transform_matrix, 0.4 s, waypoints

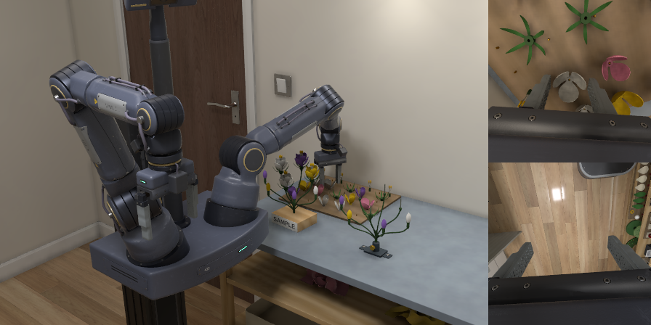R 358 -336 416, 0 0 -100, 0 100 0, 110. L -6 747 43, 0 -1 -100, -49 -87 0, 54. Base. Camera 1239 -1063 973, -63 68 -36, 74 67 -4
right matrix: -1.000 0.001 -0.001 0.358 0.001 1.000 0.001 -0.336 0.001 0.001 -1.000 0.416; gripper: 0.110
left matrix: 0.871 -0.492 0.003 -0.006 -0.492 -0.871 -0.006 0.747 0.005 0.004 -1.000 0.043; gripper: 0.054
base: 0.000 0.000 0.000

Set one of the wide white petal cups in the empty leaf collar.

right matrix: -1.000 0.001 -0.001 0.358 0.001 1.000 0.002 -0.336 0.001 0.002 -1.000 0.416
left matrix: 0.871 -0.491 0.003 -0.006 -0.491 -0.871 0.001 0.747 0.002 -0.003 -1.000 0.043; gripper: 0.047
